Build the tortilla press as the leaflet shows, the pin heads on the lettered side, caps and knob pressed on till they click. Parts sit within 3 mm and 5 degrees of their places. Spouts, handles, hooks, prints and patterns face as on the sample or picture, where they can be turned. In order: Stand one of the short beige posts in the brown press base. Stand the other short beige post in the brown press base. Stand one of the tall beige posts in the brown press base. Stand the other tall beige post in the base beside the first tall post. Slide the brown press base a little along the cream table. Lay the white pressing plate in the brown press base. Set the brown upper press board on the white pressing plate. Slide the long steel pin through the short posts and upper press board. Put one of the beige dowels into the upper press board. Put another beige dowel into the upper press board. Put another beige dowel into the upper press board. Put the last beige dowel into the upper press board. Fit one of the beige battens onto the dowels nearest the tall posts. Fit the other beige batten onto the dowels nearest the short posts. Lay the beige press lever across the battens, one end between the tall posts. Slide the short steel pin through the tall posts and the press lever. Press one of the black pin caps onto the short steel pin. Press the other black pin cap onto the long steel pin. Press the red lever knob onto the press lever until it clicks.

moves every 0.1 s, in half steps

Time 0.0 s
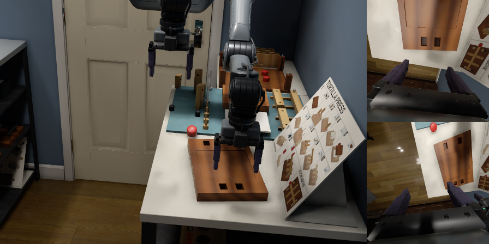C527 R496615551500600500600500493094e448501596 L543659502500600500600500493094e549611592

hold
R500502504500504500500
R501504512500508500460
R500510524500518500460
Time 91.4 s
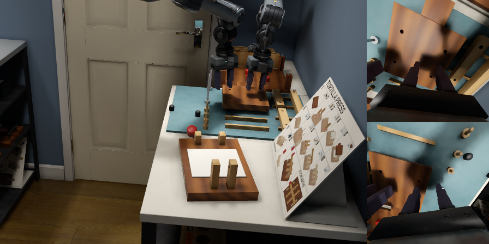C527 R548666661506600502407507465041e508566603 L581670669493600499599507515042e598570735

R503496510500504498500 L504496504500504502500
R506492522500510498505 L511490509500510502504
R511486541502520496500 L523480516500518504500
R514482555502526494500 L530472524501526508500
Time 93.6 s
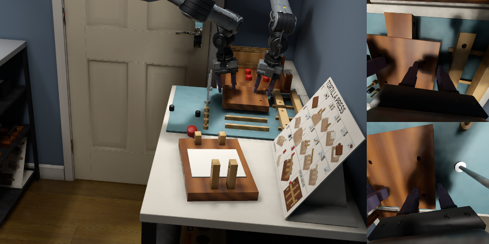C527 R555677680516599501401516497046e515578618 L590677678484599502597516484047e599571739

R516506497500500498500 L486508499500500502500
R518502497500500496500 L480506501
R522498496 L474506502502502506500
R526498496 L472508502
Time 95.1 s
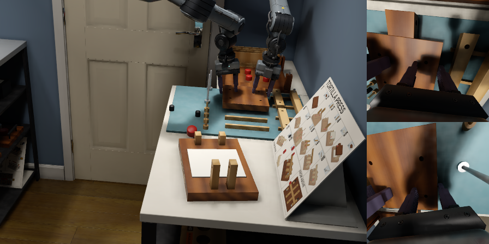C527 R556677680514599500401514497051e516578619 L589677678486599502598514486051e599571739

R526454496 L474462500
R528438496 L478446498
R526432496 L478442500
R524436498 L476444500
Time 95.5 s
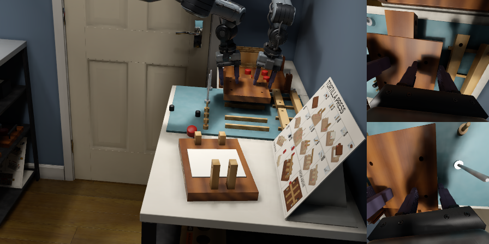C527 R556667679515599500401515497051e516573617 L589667678486599502598515486051e600566742

R522450498e503466492 L474458500
R524466496e504472496 L476474500
R524480496 L476488500
hold
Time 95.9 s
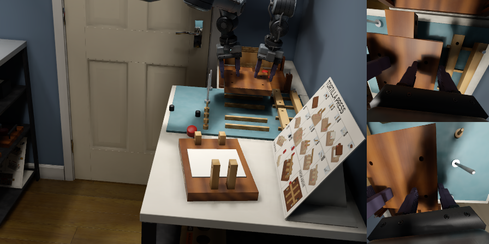C527 R556660679515599500401515497051e517568617 L589661678485599502598515486051e601562743

hold
hold
B501498500
B503491500
B506482500
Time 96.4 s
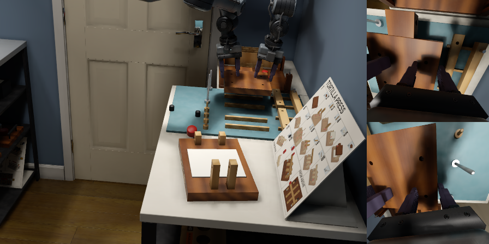C527 R556660679515599501401515497051e517568615 L589660677485599503598515486051e600562741

B509473500
B512465500
B514458500
B516451500
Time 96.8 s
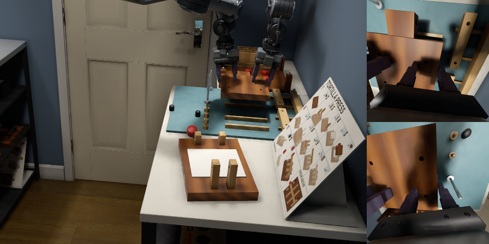C527 R551660664515599501401515497051e512568600 L584660661485599502598515486051e596562726

B518445499
B519441499
B520438500
B521437500
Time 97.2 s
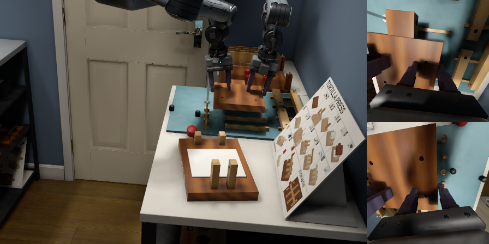C527 R542660637515599501401515497051e503568574 L575660635485599502598515486051e587562700

B521437500
B521438500
B520440500
L476500502 B519444500
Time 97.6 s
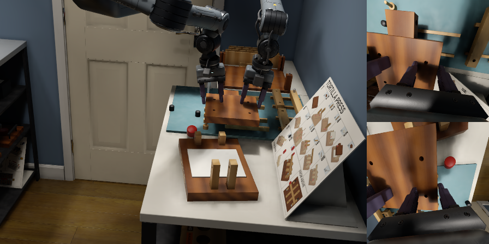C527 R533660609515599500401515497051e494568546 L566660607485599502598515486051e578562673

B517449500
B515455500
B512462500
B510470500
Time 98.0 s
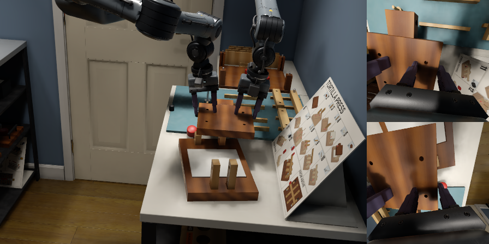C527 R526660589515599500401515497051e487568526 L559660587485599502598515486051e571562652

B507478499
B504487499
hold
hold
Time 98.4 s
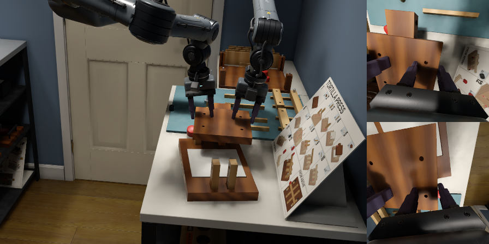C527 R524660582515599500401515498051e485568519 L557660580485599502598515486051e569562645

hold
hold
hold
hold
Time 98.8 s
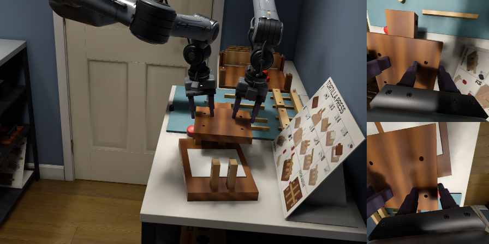C527 R524660583515599500401515498051e485568520 L557660580485599502598515486051e569562646

R521488486499498490500 L473496494
R518484475499496490500 L471492484501502510500
R515478455499492490500 L467488464501500510500e494488466
R510478439499488490500 L462486449501496508500e490482449
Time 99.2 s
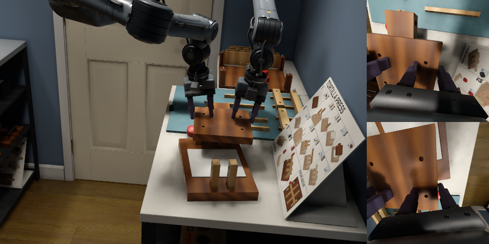C527 R523659578515599501401515495051e482567515 L556659577485599502598515488051e569561642

R506482421499486490500 L457488433499494508500e486494441
R504488414501486492500 L454496425499492510500e479506437
R502492410499486492500 L452500421499492510500
R504496414499486490500 L452504425499492508500
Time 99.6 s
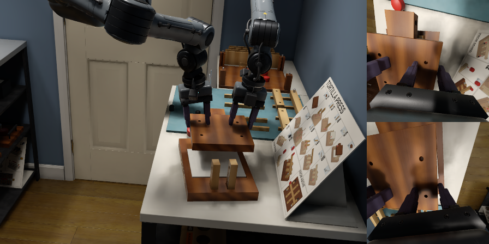C527 R519658560514599503402514486051e471563501 L552658562485599501599515498051e565560629

R510512441499490490500 L460520447499496508500
R518526473501494490500 L468534470
R522524494 L471534488
R524514498 L473522492
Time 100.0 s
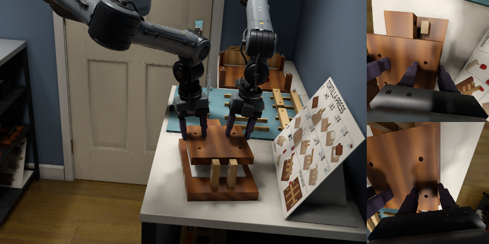C527 R517664551514599504403515481051e465566496 L550664555485599500599515502050e561565622

R526502500499498490500 L475510492
hold
R524490504
L473498494
R524492504 L473500494
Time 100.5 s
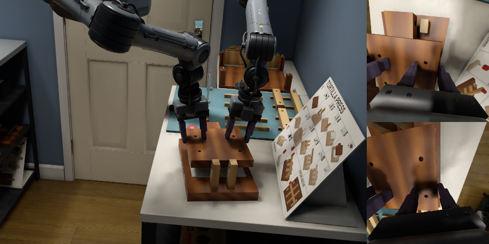C527 R517665551514599503403515481051e465567496 L550665555485599500599515502051e560566621

R524494504501500490500 L475502494499506508500
R527498506501502490500 L475506494499508508500
R526504504 L475512494499508508500
R524506504501500490500 L473516494
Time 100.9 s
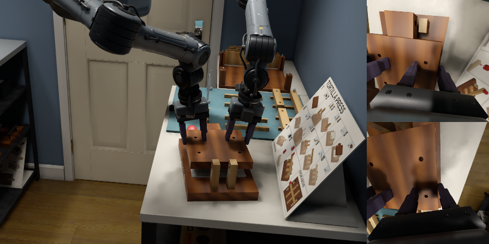C527 R517667551514599503403515483051e465568497 L550667555485599501599515501051e560567621

R524510502 L471518494
R526512502 L473522494
R526516502e504506506 L473526494
R526520502 L473528494
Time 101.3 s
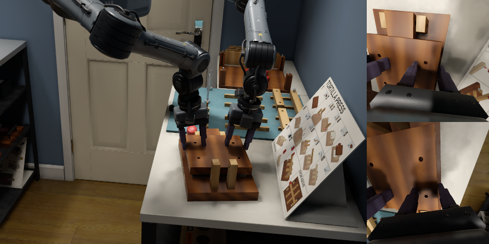C527 R517671551514599503402515483051e466570497 L550671555485599501599515501051e559570619

R526514502 L471522494
R526506504 L471514494
L473506494
hold
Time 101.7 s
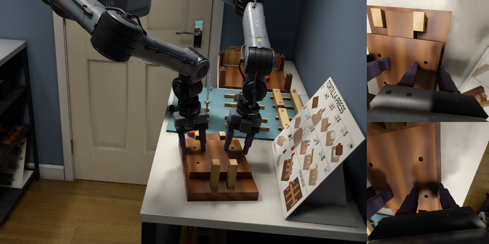C527 R517676551514599503402515483051e466572498 L550676555486599501599514501050e558572619

L471502494499506510500
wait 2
R522492502 L474502496
R520492503501498492500 L478500496
R514492503 L484500497499506508500
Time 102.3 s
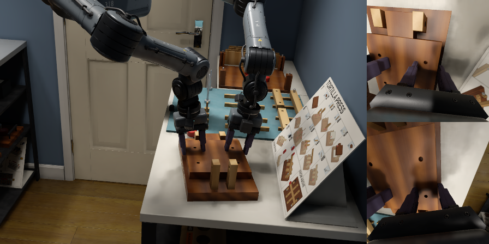C527 R517676551515599503403515483050e466572498 L550676555485599501599515500049e558572619

R508494503500498494500 L490498497498506506500
R502494502500498496500 L496496498498504504500
R500494502500500498500 L502496500500502502500
R498496500 L504494498500502500500
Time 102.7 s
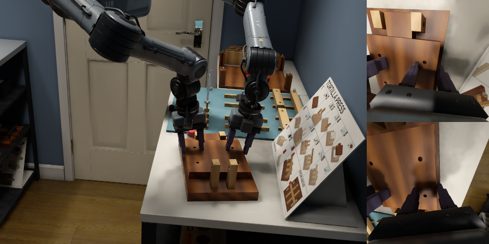C527 R516675552516599503403516483047e465572498 L551675555484599501599516498046e558572619

R498498500500500500500 L506496500500502500510
hold
R498500500
hold
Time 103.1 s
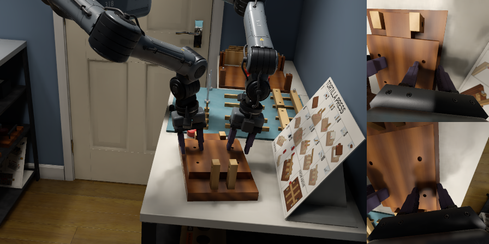C527 R516675552516599503403516483046e465572497 L551675555484599501599516498046e558571619

hold
hold
hold
L500500500500500498491
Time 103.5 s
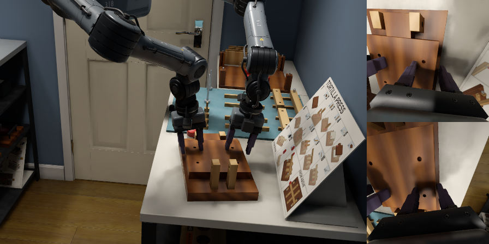C527 R516675552516599503403516483046e465572497 L551675555484599501599516498056e558571619

hold
hold
hold
hold
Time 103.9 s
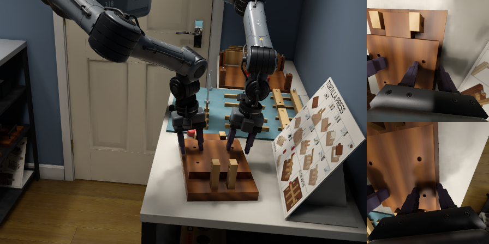C527 R516675552516599503403516483046e465572497 L551675555485599501599515498046e558571619

hold
R498490498 L502482500
R496478498500498500500 L506464500e509472509
R496462498 L510448505e515462513
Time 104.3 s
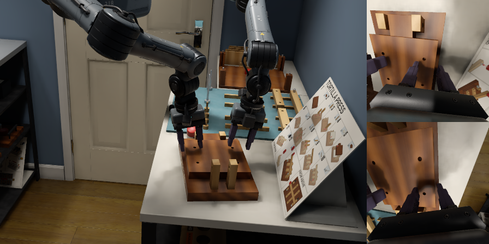C527 R515672551516599503403516482046e464571497 L552670555485599500599515498046e559568620

R496454498 L511438517
R498460500 L515444543500500498500
R500472500 L519456573500500496500
R500488502 L523466593500500494500
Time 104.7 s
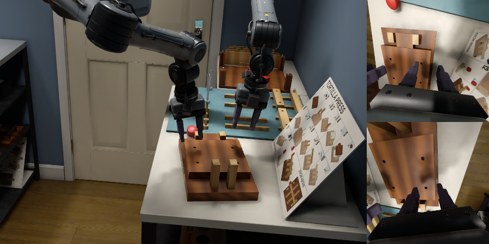C527 R515664551516599503403516482046e464566495 L556658567487599500599513497046e565561631

L525470598500500494500
L525472598500500494500e523470597
R500500500 L525474596502500494500
L525474596502500494500
